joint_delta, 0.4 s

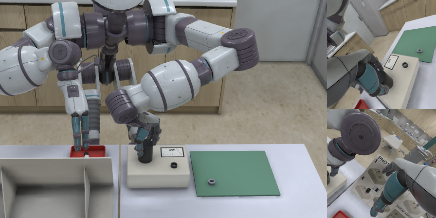R joints 109 58 -50 136 65 -102 66, 610 -198 987, 0 0 -100, 100 0 0, 119, tips 21 -14 152, 30 130 154, 6 130 155. L joints 142 21 -108 106 122 -106 -146, 583 29 868, 0 0 -100, 68 -73 0, 54, tips 22 -19 153, 30 -93 155, 6 -93 155. Torso joints 277. Camera 1825 -280 1935, -78 23 -58, 25 97 5

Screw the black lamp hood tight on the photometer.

R501500500500500499500500 L500567484473638651804504t499500500i500496500m500495500
